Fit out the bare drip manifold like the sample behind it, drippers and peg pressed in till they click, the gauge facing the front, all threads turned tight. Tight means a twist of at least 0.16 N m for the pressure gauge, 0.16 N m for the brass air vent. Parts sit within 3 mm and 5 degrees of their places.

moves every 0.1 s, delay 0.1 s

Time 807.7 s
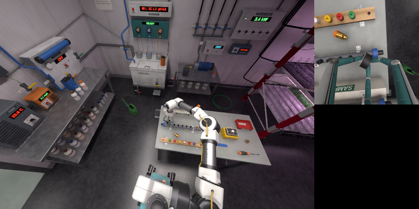C553 R532753379501600499430501571024t500476699i511512697m490512697e581644313

R500499497500479500500t500487501i525507502m473507502
R499499497500468500500t500492500i524506501m476507501
R499499498500455500500t500498501i517503501m492503501
R499499499500445500500t500501500i501500500m503500500
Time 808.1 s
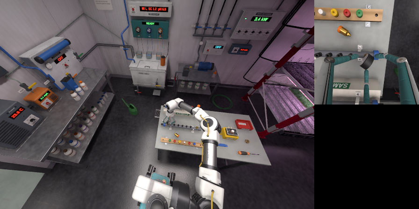C553 R533753379501600499416501554066t500462700i535519699m464519699e583645313

R499499499500439499500i493499500
R499499499500437499500i491498500m504499500
R498499499500436500500
R498499499500436500500
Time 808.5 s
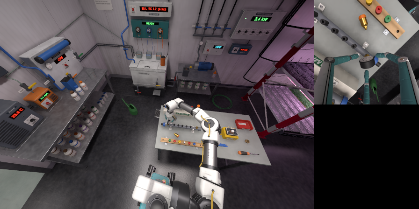C553 R533753378501600500401501486063t500463700i534519699m467519699e584647313

R498499499500436500500
R499499499500436500500
R499499499500436500500
R499499500500437500500e503505499
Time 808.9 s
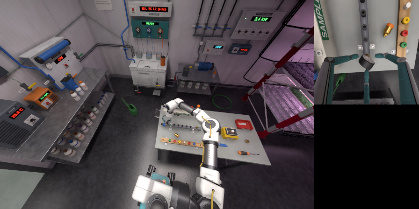C553 R533753378501600500441501419061t500463700i532518699m467519699e585650313

R499499499500437500500
R499499499501436500500
R499499499501436500500
R499499499500436500500
